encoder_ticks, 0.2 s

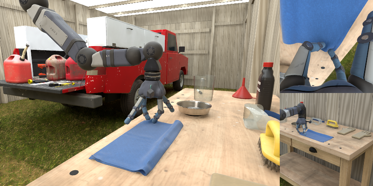R joints -9 41 63 -1 -104 -145, 507 83 119, 0 0 -100, -91 42 0, 17, tips 0 -15 146, 112 0 131, 0 17 147, -115 0 129. Torso joints 424. Base. Camera 770 -535 347, -44 88 -19, 89 45 1
1942,2510,2766,2041,867,397,17,0,-15,146,112,0,131,0,17,147,-115,0,129,424,0,0,2048

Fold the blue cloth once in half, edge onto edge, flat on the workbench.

1944,2518,2751,2041,873,394,9,0,-12,147,115,0,128,0,12,147,-115,0,129,424,0,0,2048
